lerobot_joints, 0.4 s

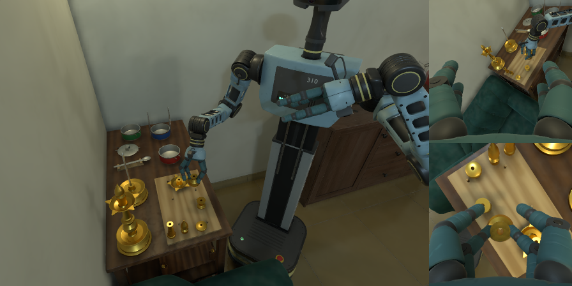R joints -23 19 10 128 28 -78 78, 397 -286 137, 45 14 -88, 29 -96 0, 42, tips 19 -29 131, 19 29 131, -19 17 133, -19 -18 133. L joints 66 40 -26 117 -79 82 -125, 425 49 571, 19 -83 -53, -91 6 -42, 112, tips 19 66 131, 19 -66 131, -19 -66 131, -19 66 131. Torso joints 813. Base. Camera 980 155 867, -69 -40 -60, -52 86 2
{"right_j1.pos": -23.0, "right_j2.pos": 19.1, "right_j3.pos": 9.5, "right_j4.pos": 128.4, "right_j5.pos": 27.9, "right_j6.pos": -78.4, "right_j7.pos": 77.9, "right_grip.pos": 38, "right_thumb_x.pos": 18.6, "right_thumb_y.pos": -29.1, "right_thumb_z.pos": 131.3, "right_index_x.pos": 18.6, "right_index_y.pos": 29.5, "right_index_z.pos": 131.5, "right_middle_x.pos": -18.6, "right_middle_y.pos": 16.7, "right_middle_z.pos": 132.8, "right_ring_x.pos": -18.6, "right_ring_y.pos": -17.6, "right_ring_z.pos": 132.8, "left_j1.pos": 65.7, "left_j2.pos": 39.6, "left_j3.pos": -26.5, "left_j4.pos": 116.9, "left_j5.pos": -79.4, "left_j6.pos": 82.2, "left_j7.pos": -125.4, "left_grip.pos": 100, "left_thumb_x.pos": 18.6, "left_thumb_y.pos": 66.1, "left_thumb_z.pos": 131.0, "left_index_x.pos": 18.6, "left_index_y.pos": -66.2, "left_index_z.pos": 131.0, "left_middle_x.pos": -18.6, "left_middle_y.pos": -66.2, "left_middle_z.pos": 131.0, "left_ring_x.pos": -18.6, "left_ring_y.pos": 66.2, "left_ring_z.pos": 131.0, "t1.pos": 812.7, "forward.pos": 0.0, "left.pos": 0.0, "turn_left.pos": 0.0}

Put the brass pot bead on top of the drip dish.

{"right_j1.pos": -20.3, "right_j2.pos": 20.5, "right_j3.pos": 12.5, "right_j4.pos": 128.6, "right_j5.pos": 29.9, "right_j6.pos": -82.0, "right_j7.pos": 79.7, "right_grip.pos": 38, "right_thumb_x.pos": 18.6, "right_thumb_y.pos": -28.9, "right_thumb_z.pos": 131.3, "right_index_x.pos": 18.6, "right_index_y.pos": 29.8, "right_index_z.pos": 131.4, "right_middle_x.pos": -18.6, "right_middle_y.pos": 4.7, "right_middle_z.pos": 129.0, "right_ring_x.pos": -18.6, "right_ring_y.pos": -5.3, "right_ring_z.pos": 129.2, "left_j1.pos": 65.6, "left_j2.pos": 39.6, "left_j3.pos": -26.5, "left_j4.pos": 116.9, "left_j5.pos": -79.4, "left_j6.pos": 82.2, "left_j7.pos": -125.4, "left_grip.pos": 100, "left_thumb_x.pos": 18.6, "left_thumb_y.pos": 66.1, "left_thumb_z.pos": 131.0, "left_index_x.pos": 18.6, "left_index_y.pos": -66.2, "left_index_z.pos": 131.0, "left_middle_x.pos": -18.6, "left_middle_y.pos": -66.2, "left_middle_z.pos": 131.0, "left_ring_x.pos": -18.6, "left_ring_y.pos": 66.2, "left_ring_z.pos": 131.0, "t1.pos": 812.9, "forward.pos": -0.1, "left.pos": 0.2, "turn_left.pos": 0.0}
